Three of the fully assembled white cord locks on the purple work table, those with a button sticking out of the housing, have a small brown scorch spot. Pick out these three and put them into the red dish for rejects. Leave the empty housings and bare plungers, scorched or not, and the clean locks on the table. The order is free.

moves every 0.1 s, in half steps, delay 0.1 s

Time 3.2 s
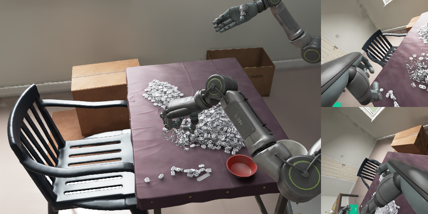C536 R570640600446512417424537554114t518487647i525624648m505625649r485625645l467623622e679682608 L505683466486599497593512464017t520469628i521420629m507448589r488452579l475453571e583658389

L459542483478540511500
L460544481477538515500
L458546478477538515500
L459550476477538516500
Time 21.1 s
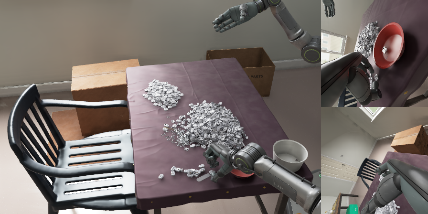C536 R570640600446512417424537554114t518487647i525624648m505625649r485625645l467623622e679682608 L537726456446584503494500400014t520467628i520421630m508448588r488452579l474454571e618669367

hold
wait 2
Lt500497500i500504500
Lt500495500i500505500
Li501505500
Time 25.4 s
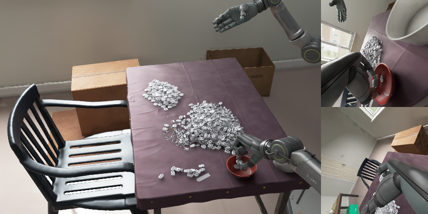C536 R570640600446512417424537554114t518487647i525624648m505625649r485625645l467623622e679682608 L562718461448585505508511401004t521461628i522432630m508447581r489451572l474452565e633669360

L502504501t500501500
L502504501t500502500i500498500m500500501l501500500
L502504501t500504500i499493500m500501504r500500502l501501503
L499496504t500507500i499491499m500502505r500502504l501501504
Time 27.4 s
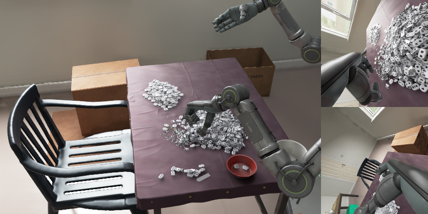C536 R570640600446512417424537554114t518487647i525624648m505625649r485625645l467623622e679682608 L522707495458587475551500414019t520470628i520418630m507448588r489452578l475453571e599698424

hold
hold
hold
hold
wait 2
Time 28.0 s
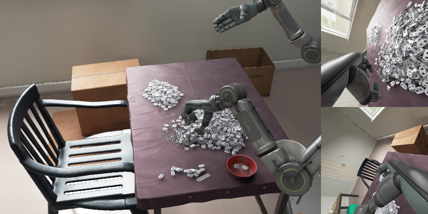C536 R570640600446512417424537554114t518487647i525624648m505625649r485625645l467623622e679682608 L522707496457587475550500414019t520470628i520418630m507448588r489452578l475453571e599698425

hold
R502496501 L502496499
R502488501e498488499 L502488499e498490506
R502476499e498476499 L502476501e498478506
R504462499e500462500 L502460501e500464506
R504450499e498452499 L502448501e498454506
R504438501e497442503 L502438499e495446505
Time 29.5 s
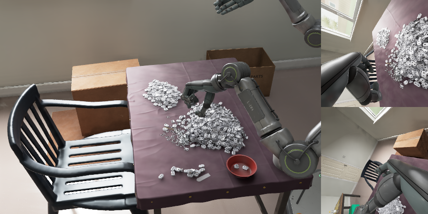C536 R570616600446512417424537554114t518487647i525624648m505625649r485625645l467623622e678658608 L522683495457587475550500414019t520470628i520418630m507448588r489452578l475453571e598674425

R504446501e500446500 L502444501e500448506
R504446501e500446500 L504444501e500448506
R504442499e498444501 L502442501e498446506
R504444499e498444501 L502444501e500448506
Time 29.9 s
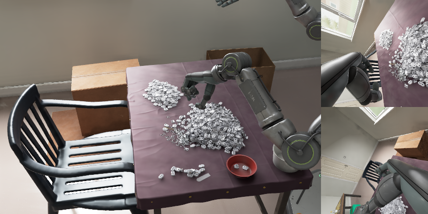C536 R570607600446512417424537554114t518487647i525624648m505625649r485625645l467623622e678649608 L522674495457587475550500414019t520470628i520418630m507448588r489452578l475453571e598665425

R504444499e498444499 L502444499e500448506
R504444501e498444499 L504444499e500448506
R504444501e498444499 L504444499e500448506
R504446501e498446499 L504446501e500448506
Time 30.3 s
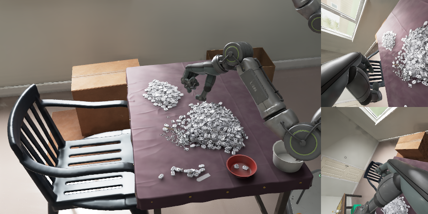C536 R570598600446512417424537554114t518487647i525624648m505625649r485625645l467623622e678640608 L522665495457587475550500414019t520470628i520418630m507448588r489452578l475453571e599655425

R504452501e501450498 L502452501e504452507
R502464499e501458496 L502462501e506460508
R502478499e501472496 L502476501e504474507
hold
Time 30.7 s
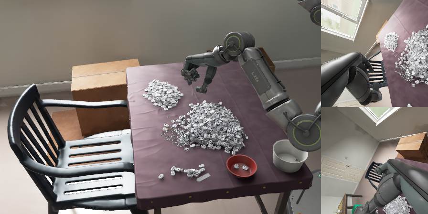C536 R570591600446512417424537554114t518487647i525624648m505625649r485625645l467623622e679633608 L522658495457587475550500414019t520470628i520418630m507448588r489452578l475453571e599648425

hold
R504496501
hold
hold
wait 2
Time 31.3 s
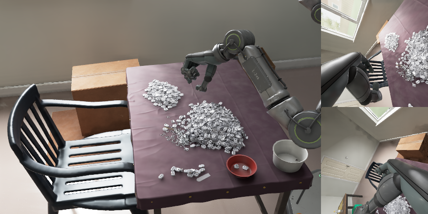C536 R570590600446512417424537554114t518487647i525624648m505625649r485625645l467623622e679633608 L522657495457587475550500414019t520470628i520418630m507448588r489452578l475453571e600648425

Lt500504505i499495507m500500506r499501502
Lt500515516i500481518m499495527r500504515l501503508
Lt501526520i501467518m497468551r497484550l500499533
Lt500530513i505467509m497441551r495444562l496470554
Lt499526503i506483501m499435529r496429545l491434544
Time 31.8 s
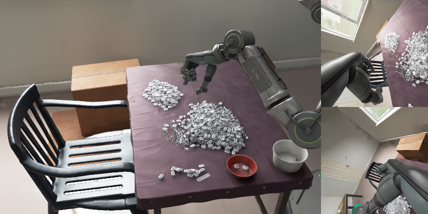C536 R570590600446512417424537554114t518487647i525624648m505625649r485625645l467623622e679633608 L522657495457587475550500414064t521491647i520389650m505431632r487448617l476456596e599648425

Lt497515499i504493499m501466509r500446515l492432517
Lt498508498m501483499r502474500l497460497
Lr501487498l500484494
L504498499l499492496
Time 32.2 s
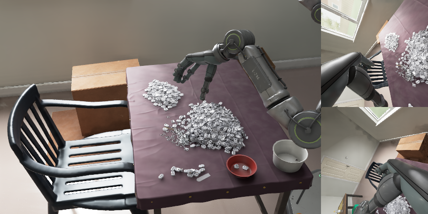C536 R570590600446512417424537554114t518487647i525624648m505625649r485625645l467623622e679633608 L522657496457587475550500414114t518512647i525378649m505379650r485380646l467383626e599648425

L510502494498504499500
L519510491497510497500l499496498
L527520485496520493500
L534530480492528490500
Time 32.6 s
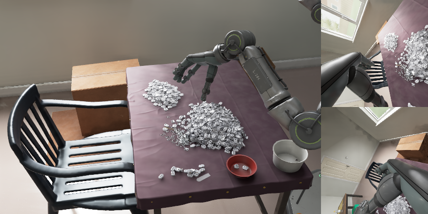C536 R570590600446512417424537554114t518487647i525624648m505625649r485625645l467623622e679633608 L523659495457587475547499412114t518513647i525378649m505376649r485375645l466378623e600648422

L537536477492536485500
L535540477490540485500
L533538480490542483500
L530538481490542483500
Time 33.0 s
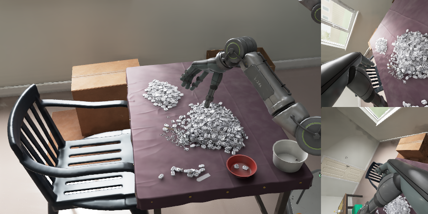C536 R570590600446512417424537554114t518487647i525624648m505625649r485625645l467623622e679633608 L529665491459589479528491404114t518513647i525378649m505376649r485375645l466377622e602646414

L530536483490542483500
L528536483490544483500
L525536484490544483500
L523534485490542483500
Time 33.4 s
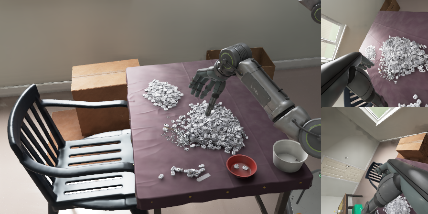C536 R570590600446512417424537554114t518487647i525624648m505625649r485625645l467623622e679633608 L534672488463592484501483401114t518513647i525378649m505376649r485375645l466377622e601643410

L523534485490542483500
L523534485490542483500
L522536487490542483500
L522536487490542483500
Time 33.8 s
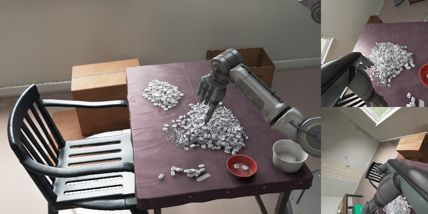C536 R570590600446512417424537554114t518487647i525624648m505625649r485625645l467623622e679633608 L537679486469594487475478406114t518513647i525378649m505376649r485375645l466377622e599642411

L522538487490542483500
L524540488490544483500
L524542488488544482500
L524544488488542484500
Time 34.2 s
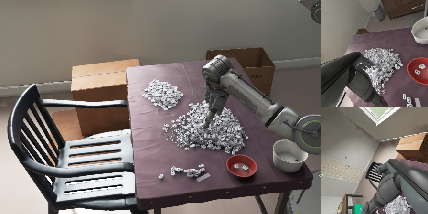C536 R570590600446512417424537554114t518487647i525624648m505625649r485625645l467623622e679633608 L541686484475596489450477417114t518513647i525378649m505376649r485375645l466377622e598644416

L523550485488542484500
L523558485490540485500
L522564487491534487500
L522572489492524490500
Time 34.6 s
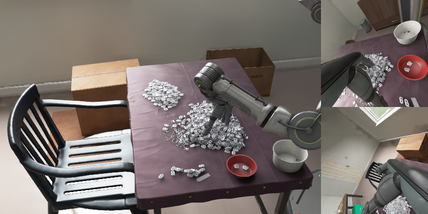C536 R570590600446512417424537554114t518487647i525624648m505625649r485625645l467623622e679633608 L545695482481597488429478433114t518513647i525378649m505376649r485375645l466377622e598646424

L517562490495514495500
L512546495
L505524497
hold
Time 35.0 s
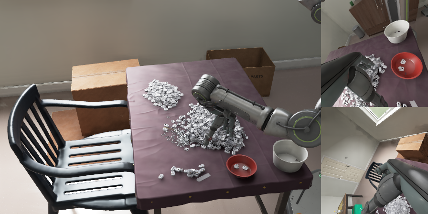C536 R570590600446512417424537554114t518487647i525624648m505625649r485625645l467623622e679633608 L547706480484598487422479440114t518513647i525378649m505376649r485375645l466377622e600649427

hold
hold
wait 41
L506514502
L507530504
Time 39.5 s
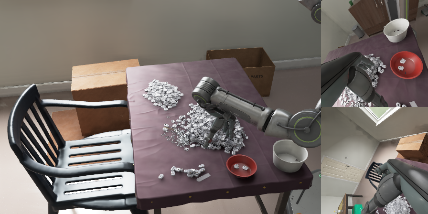C536 R570590600446512417424537554114t518487647i525624648m505625649r485625645l467623622e679633608 L547707480483598487423479440114t518513647i525378649m505376649r485375645l466377622e600649427

L511542507
L512544510
L512538508
L516530511
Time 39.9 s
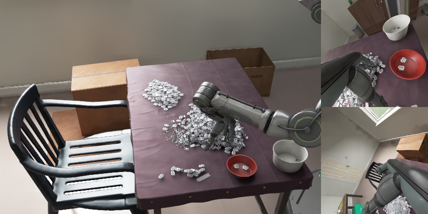C536 R570590600446512417424537554114t518487647i525624648m505625649r485625645l467623622e679633608 L548714481484598487423479440114t518513647i525378649m505376649r485375645l466377622e602651430

L528520520
L543512531i500498499
L555508540i500497499m499499501
L561504544m500498501
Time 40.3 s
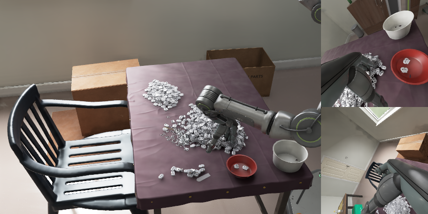C536 R570590600446512417424537554114t518487647i525624648m505625649r485625645l467623622e679633608 L553717485484598488422480440114t518513647i525379649m505377649r485375645l466377622e607654433

L560500546
L561498544i500499500m500498500
L561498542500498500500
L561498542500496500500
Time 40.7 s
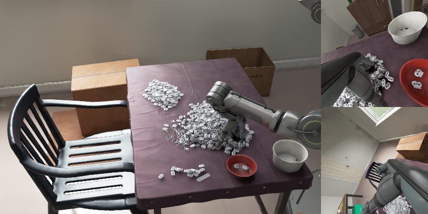C536 R570590600446512417424537554114t518487647i525624648m505625649r485625645l467623622e679633608 L563718492483598487423479440114t518513647i525376648m505375650r485375645l466377622e615659437

L563498542500492500500m500500499
L563498542500490500500
L563496544500486500500m500501500
L560498546500482500500
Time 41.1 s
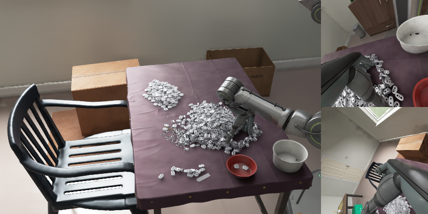C536 R570590600446512417424537554114t518487647i525624648m505625649r485625645l467623622e679633608 L573718500484598487425479437114t518513647i525376648m505375649r485375645l466377622e624663442

L558498547500476500500
L555498550500474500500
L549498555500470500500
L542498559500466500500
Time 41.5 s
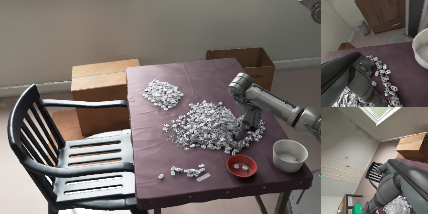C536 R570590600446512417424537554114t518487647i525624648m505625649r485625645l467623622e679632608 L582718508486598484435479427114t518513647i525376648m505376649r485375645l466377622e633666447

L532498563500466500500
L522498564500468500500
L511498565500472500500
L505496564502476501500
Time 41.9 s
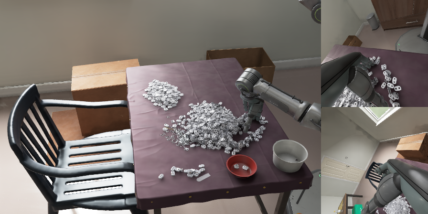C536 R570590600446512417424537554114t518487647i525624648m505625649r485625645l467623622e679632608 L587718518490598481450479416114t518513647i525376648m505376649r485375645l466377622e639667456

L500486554502484501500
L496474538
L491454518
L487440496
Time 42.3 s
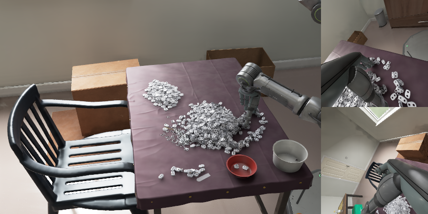C536 R570590600446512417424537554114t518487647i525624648m505625649r485625645l467623622e679633608 L587715527491598481458479412114t518513647i525376648m505376649r485375645l466377622e638666461

L467428470500504500500
L445426450500510500500
L425432432500516500500
L414444422500520500500
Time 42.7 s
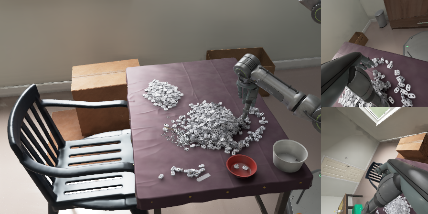C536 R570590600446512417424537554114t518487647i525624648m505625649r485625645l467623622e679633608 L581704522490598482455479413114t518513647i525376648m505376649r485375645l466377622e628664455

L409458417498522499500
L409468415498522499500
L416478421498518499500
L426482430500514500500
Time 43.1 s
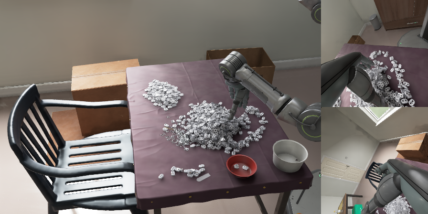C536 R570590600446512417424537554114t518487647i525624648m505625649r485625645l467623622e679633608 L565697509488598483444479420114t518513647i525376648m505376649r485375645l466377622e611657443

L445490450
L465494468
L483496485
hold
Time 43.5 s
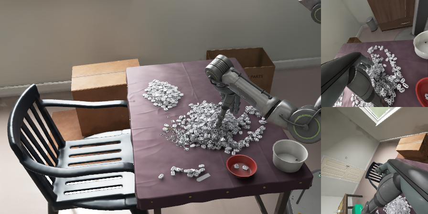C536 R570590600446512417424537554114t518487647i525624648m505625649r485625645l467623622e679633608 L556696500488598484441480422114t518513647i525376648m505376649r485375645l466377622e604653437

R504498501
hold
hold
hold
